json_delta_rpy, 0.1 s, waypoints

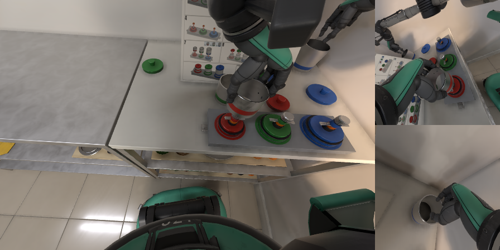R 637 -615 127, 0 1 -100, 92 -39 0, 21, tips 15 22 124, 15 72 126, 6 43 74, -10 41 66, -21 39 59. L 349 -173 156, -1 0 -100, -3 100 0, 63, tips 16 -11 124, 21 -89 125, 4 -89 125, -13 -81 121, -28 -83 109. Base. Camera 180 -12 355, 49 -10 -87, -14 -99 3

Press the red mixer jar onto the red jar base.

{"right": {"position": {"x": 0.0, "y": 1.1, "z": 1.3}, "grip": 0.23, "thumb": {"thumb_x": -0.5, "thumb_y": 0.0, "thumb_z": -0.1}, "index": {"index_x": -0.3, "index_y": -0.1, "index_z": 0.0}, "middle": {"middle_x": 0.0, "middle_y": 0.1, "middle_z": -0.1}, "little": {"little_x": 0.6, "little_y": -0.8, "little_z": -0.6}}, "left": {"position": {"x": -0.1, "y": -3.3, "z": -8.4}, "rotation": {"roll": -0.3, "pitch": -0.2, "yaw": 0.6}, "grip": 0.51, "thumb": {"thumb_x": 2.2, "thumb_y": -48.1, "thumb_z": -16.0}, "index": {"index_x": -1.0, "index_y": 31.7, "index_z": -4.1}, "middle": {"middle_x": 1.2, "middle_y": 17.9, "middle_z": -2.9}, "ring": {"ring_x": 0.5, "ring_y": 5.6, "ring_z": -0.7}}}
